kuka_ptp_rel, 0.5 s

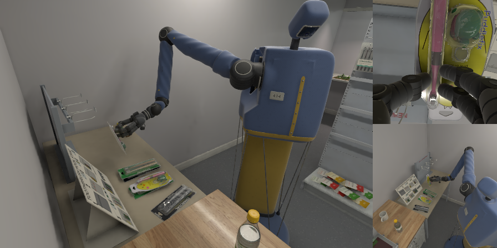R joints 44 121 -114 126 53 -30 -5, 344 -884 1035, 77 -57 -30, 59 81 -2, 9, tips 0 -16 176, 15 16 178, -15 15 178. Torso joints 748. Base. Camera 1246 -245 1582, -87 -23 -43, -26 96 2

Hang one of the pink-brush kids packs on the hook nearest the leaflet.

PTP_REL {A1 6.95, A2 -8.09, A3 -13.63, A4 -15.69, A5 20.38, A6 5.65, A7 0.64}
GRIP(0.0)
